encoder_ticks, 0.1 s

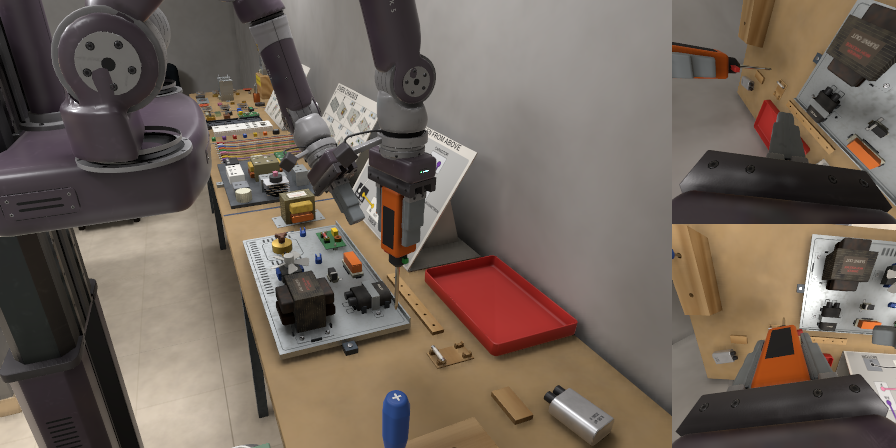R joints 1 34 18 112 -1 17 -15, 405 -200 235, -1 -1 -100, -26 97 0, 46. L joints -16 10 92 62 109 37 -67, 393 -37 186, 24 -66 -71, -25 66 -71, 0. Torso joints 922. Base. Camera 126 -780 568, 26 85 -45, 95 -31 -3
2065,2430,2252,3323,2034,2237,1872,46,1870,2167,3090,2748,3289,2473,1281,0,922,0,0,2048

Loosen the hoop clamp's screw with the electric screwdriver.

1971,2446,2242,3301,2055,2255,1912,36,1870,2167,3091,2747,3290,2474,1279,0,923,0,0,2048
